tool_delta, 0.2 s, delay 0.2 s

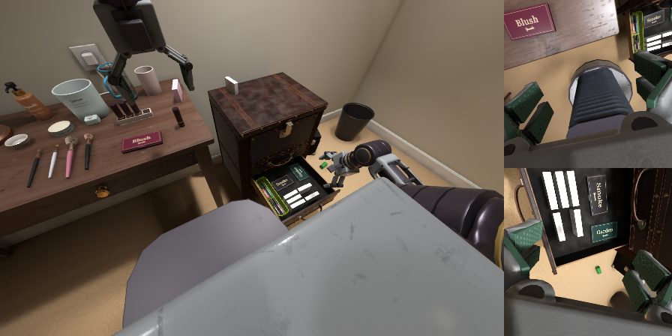R 325 594 438, -20 91 36, -5 -37 93, 112. L -202 194 365, 0 100 0, 88 0 48, 112. Camera 1151, 0 79 61, 100 0 0

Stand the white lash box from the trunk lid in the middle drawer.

R560550452500504525500 L500500500500500500500
